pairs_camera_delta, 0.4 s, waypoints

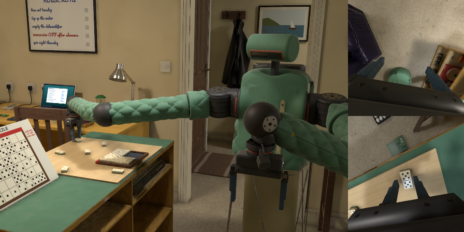R -585 126 2187, -1 98 22, 53 -18 83, 39. L 210 213 925, -1 97 22, -93 -9 35, 110. Base. Camera 652, 1 -98 -22

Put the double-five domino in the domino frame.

R: position x=+0 y=+5 z=+2 rotation rx=+0.0 ry=+0.2 rz=+0.3 | L: position x=+0 y=+0 z=+0 rotation rx=+0.0 ry=+0.0 rz=+0.1 | base forward=+0 left=+0 turn_left=+0.1
